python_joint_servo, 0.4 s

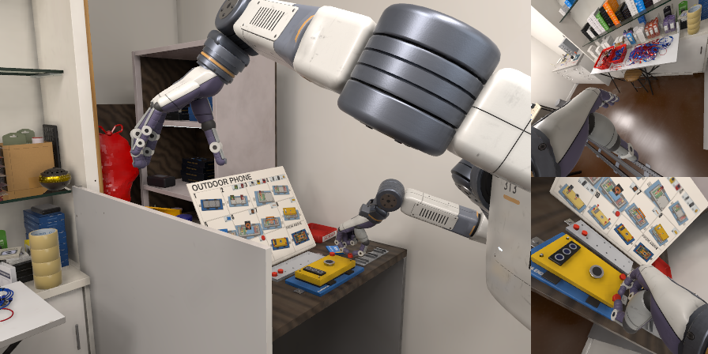R joints -48 31 61 125 43 -73 24, 240 -595 864, 1 0 -100, 72 -69 0, 4, tips 17 33 108, 18 57 109, 7 45 62, -10 42 56, -22 41 51. L joints 116 -2 -85 60 -102 89 -118, 619 -94 1225, 0 0 -100, -100 0 0, 96, tips 15 12 123, 21 -106 124, 4 -106 125, -13 -107 122, -28 -104 102. Torso joints 673. Base. Camera 498 531 1311, -1 -98 -18, -100 1 -1
right.servo_j([-0.831, 0.534, 1.072, 2.189, 0.758, -1.270, 0.419])
right.gripper.move(0.004)
right.move_thumb(0.017, 0.033, 0.108)
right.move_index(0.018, 0.057, 0.109)
right.move_middle(0.007, 0.045, 0.062)
right.move_ring(-0.010, 0.042, 0.056)
right.move_little(-0.022, 0.041, 0.051)
left.servo_j([2.028, -0.033, -1.482, 1.050, -1.782, 1.559, -2.065])
left.gripper.move(0.096)
left.move_thumb(0.015, 0.012, 0.123)
left.move_index(0.021, -0.106, 0.124)
left.move_middle(0.004, -0.106, 0.125)
left.move_ring(-0.013, -0.107, 0.122)
left.move_little(-0.028, -0.104, 0.102)
torso.move(0.673)
base.move(0.000, 0.000, 0.000)

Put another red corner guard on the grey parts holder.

right.servo_j([-0.832, 0.536, 1.080, 2.189, 0.765, -1.275, 0.418])
right.gripper.move(0.000)
right.move_thumb(0.019, 0.043, 0.102)
right.move_index(0.020, 0.047, 0.103)
right.move_ring(-0.010, 0.043, 0.055)
right.move_little(-0.021, 0.041, 0.051)
